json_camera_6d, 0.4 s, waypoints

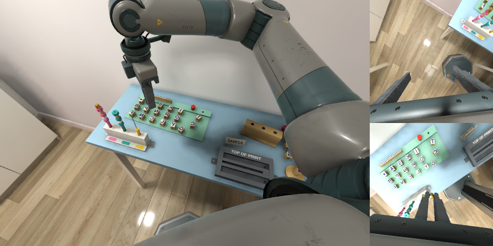R -117 -69 527, 1 61 79, 48 69 -54, 14. L -556 63 272, 0 60 80, 94 -28 21, 128. Base. Camera 645, 0 -60 -80
{"right": {"position": [-0.117, -0.069, 0.527], "rotation": [0.878, -0.383, 0.288, 0.479, 0.693, -0.539], "gripper": 0.014}, "left": {"position": [-0.556, 0.063, 0.272], "rotation": [-0.347, -0.748, 0.566, 0.938, -0.275, 0.212], "gripper": 0.128}, "base": [0.000, 0.000, 0.000]}

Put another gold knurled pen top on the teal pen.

{"right": {"position": [-0.251, -0.080, 0.540], "rotation": [0.885, -0.368, 0.285, 0.466, 0.706, -0.534], "gripper": 0.009}, "left": {"position": [-0.556, 0.063, 0.272], "rotation": [-0.347, -0.748, 0.565, 0.938, -0.275, 0.211], "gripper": 0.128}, "base": [0.000, 0.000, 0.000]}
